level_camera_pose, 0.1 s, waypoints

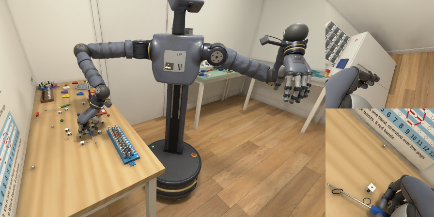R -359 500 658, 2 100 -3, -75 0 -66, 1, tips 17 34 106, 18 56 108, 6 44 67, -10 42 59, -21 41 53. L 448 210 547, 0 100 0, 25 0 97, 96, tips 15 12 123, 21 -106 124, 4 -106 125, -13 -107 122, -28 -104 102. Base. Camera 530, 1 47 89, 100 -3 0
R410625415502600497425500434001t500500500i500500500m500500500r500500500l500500500 L612552387500600500525500597096t500500500i500500500m500500500r500500500l500500500 B500500500

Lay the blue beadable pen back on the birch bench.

R410624413493599507426500433000t501503498i501497498m500500499l500500499
